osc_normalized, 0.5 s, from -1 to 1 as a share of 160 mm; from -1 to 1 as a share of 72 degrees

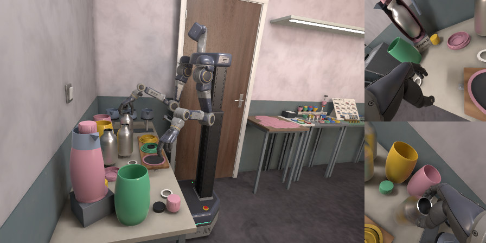R 541 -141 220, 0 0 -100, 99 16 0, 61, tips 15 9 125, 24 85 126, 6 85 125, -10 40 66, -22 39 60. L 339 420 149, -1 0 -100, -78 -63 1, 58, tips 15 -10 124, 24 -84 125, 6 -84 125, -10 -40 66, -21 -39 59. Base. Camera 542 1388 635, -27 -92 -29, -96 26 8

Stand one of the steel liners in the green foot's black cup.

[0.002, -0.002, -0.004, 0.000, 0.000, 0.000, 0.33, -0.001, 0.101, -0.011, -0.005, -0.077, -0.005, 0.000, -0.086, -0.010, 0.004, 0.000, -0.010, 0.005, 0.000, -0.013, 0.000, 0.000, 0.000, 0.000, 0.000, 0.000, -0.23, 0.000, 0.000, 0.000, 0.000, 0.000, 0.000, 0.000, 0.000, 0.000, 0.000, 0.000, 0.000, 0.000, 0.000, 0.000, 0.000, 0.000, 0.000]
